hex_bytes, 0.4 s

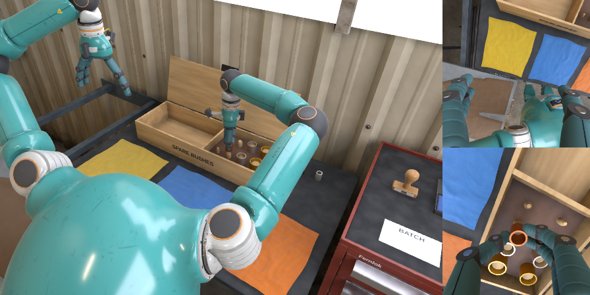R 42 671 874, 0 100 -1, 8 1 100, 17, tips 0 -16 145, 12 17 146, -12 19 147. L -318 427 811, 0 100 0, 93 0 -36, 126, tips 0 75 145, 12 -74 147, -12 -74 147. Base. Camera 789, 1 62 78, 100 -2 0

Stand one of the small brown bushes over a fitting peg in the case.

80F80D841800800800FB3800800800800800800800800800800800800800800800000800800800800800800800800800800800800
